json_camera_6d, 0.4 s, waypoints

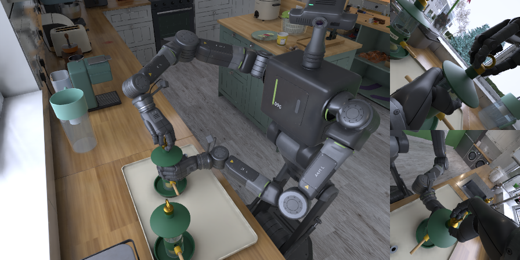R -104 48 960, 3 78 62, 68 44 -59, 18, tips 13 30 124, 24 63 125, 6 64 125, -10 40 63, -21 39 57. L -127 116 1028, -90 -19 39, 42 -57 71, 21, tips 16 -27 122, 22 -67 124, 4 -59 124, -12 -66 120, -27 -79 108. Base. Camera 860, -3 -78 -62
{"right": {"position": [-0.104, 0.048, 0.960], "rotation": [0.730, -0.444, 0.519, 0.682, 0.438, -0.585], "gripper": 0.018, "thumb": [0.013, 0.030, 0.124], "index": [0.024, 0.063, 0.125], "middle": [0.006, 0.064, 0.125], "ring": [-0.010, 0.040, 0.063], "little": [-0.021, 0.039, 0.057]}, "left": {"position": [-0.127, 0.116, 1.028], "rotation": [-0.086, -0.800, -0.594, 0.421, -0.570, 0.706], "gripper": 0.021, "thumb": [0.016, -0.027, 0.122], "index": [0.022, -0.067, 0.124], "middle": [0.004, -0.059, 0.124], "ring": [-0.012, -0.066, 0.120], "little": [-0.027, -0.079, 0.108]}, "base": [0.000, 0.000, 0.000]}

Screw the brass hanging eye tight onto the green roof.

{"right": {"position": [-0.104, 0.048, 0.959], "rotation": [0.901, -0.293, 0.321, 0.433, 0.550, -0.714], "gripper": 0.002, "thumb": [0.020, 0.061, 0.111], "index": [0.022, 0.050, 0.120], "middle": [0.005, 0.049, 0.118], "ring": [-0.010, 0.040, 0.059], "little": [-0.020, 0.039, 0.054]}, "left": {"position": [-0.127, 0.120, 1.031], "rotation": [-0.094, -0.795, -0.599, 0.416, -0.578, 0.702], "gripper": 0.007, "thumb": [0.016, -0.055, 0.113], "index": [0.020, -0.053, 0.120], "middle": [0.005, -0.049, 0.119], "ring": [-0.012, -0.061, 0.119], "little": [-0.027, -0.077, 0.108]}, "base": [0.000, 0.000, 0.000]}
